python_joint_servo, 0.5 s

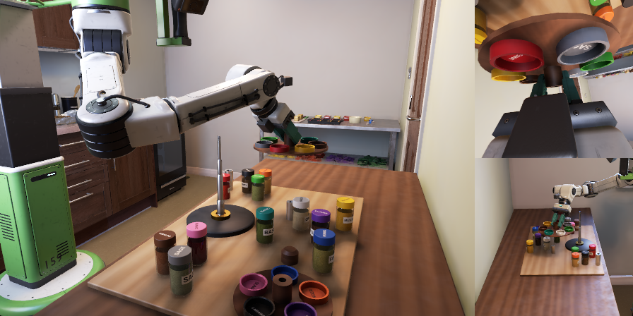R joints 52 64 -83 112 -107 59 -8, 798 181 229, 34 65 -68, -88 47 0, 33. Torso joints 481. Base. Camera 1017 -684 386, -39 89 -24, 92 40 -1
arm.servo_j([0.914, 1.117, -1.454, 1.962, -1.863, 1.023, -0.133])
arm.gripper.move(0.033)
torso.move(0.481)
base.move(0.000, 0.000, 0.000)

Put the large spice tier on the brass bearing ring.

arm.servo_j([1.163, 1.173, -1.391, 2.126, -1.538, 1.152, -0.384])
arm.gripper.move(0.023)
